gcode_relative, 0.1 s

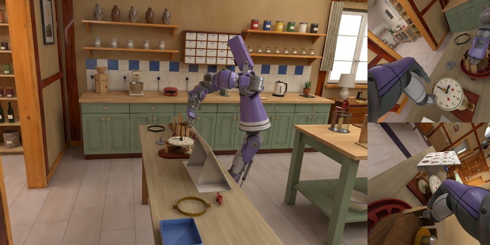R 438 158 148, 31 17 -93, -33 94 6, 0, tips 15 38 124, 16 57 125, 7 45 63, -10 43 56. L 374 400 373, 0 0 -100, -96 26 0, 21, tips 15 -22 124, 15 -72 125, 6 -43 74, -10 -40 66. Base. Camera 167 2263 779, 14 -95 -27, -99 -16 5

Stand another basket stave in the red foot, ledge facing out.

T1 G91 G1 X0.0 Y0.0 Z-2.6
T2 G91 G1 X0.0 Y0.0 Z0.0 A0.0 B0.0 C0.0 S21.5
